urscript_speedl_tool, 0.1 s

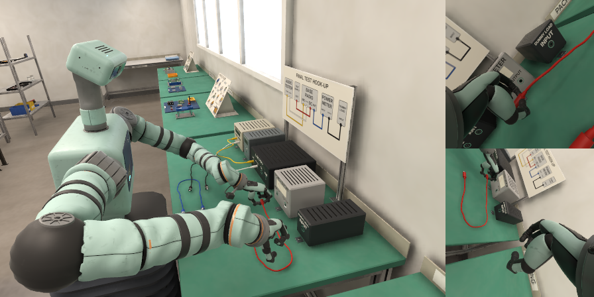R 98 502 508, 33 94 -3, 59 -18 78, 15, tips 14 20 90, 14 59 91, 5 36 62. L 107 648 893, 26 96 2, -96 26 -6, 2, tips 15 -28 90, 15 -48 91, 5 -37 53. Base. Camera 1553, -3 42 91, 100 7 0

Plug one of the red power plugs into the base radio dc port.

speedl(in_tool([0.000, 0.000, 0.000, 0.00, 0.00, 0.00]), a=5) # right
rq_move(208) # right
set_thumb([0.000, 0.000, 0.000]) # right
set_index([0.000, 0.000, 0.000]) # right
set_middle([0.000, 0.000, 0.000]) # right
speedl(in_tool([-0.079, 0.021, -0.064, 0.34, 0.19, 0.52]), a=5) # left
rq_move(255) # left
set_thumb([0.000, 0.000, 0.000]) # left
set_index([0.005, 0.011, -0.006]) # left
set_middle([0.000, 0.000, 0.000]) # left
set_base([0.000, 0.000, 0.00])
